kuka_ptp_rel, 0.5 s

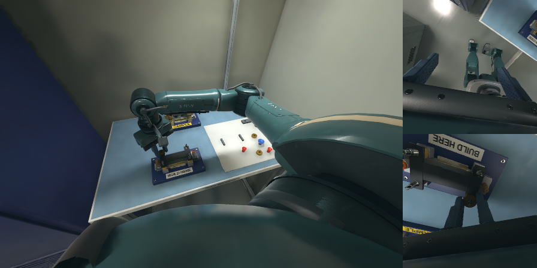R joints 74 31 -78 104 -102 97 58, 431 -95 76, -1 0 -100, -24 97 0, 24. L joints 148 55 -109 121 -48 99 -116, 300 216 337, 0 0 -100, 0 -100 0, 110. Torso joints 452. Base. Head -34 46. Camera 96 -46 478, 58 -40 -71, -57 -82 0

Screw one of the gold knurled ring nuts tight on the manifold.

R: PTP_REL {A1 -3.68, A2 -0.75, A3 4.41, A4 0.26, A5 -3.09, A6 3.40, A7 63.41}
R: GRIP(0.2)
L: PTP_REL {A1 0.00, A2 -0.05, A3 0.01, A4 0.00, A5 0.02, A6 -0.02, A7 0.03}
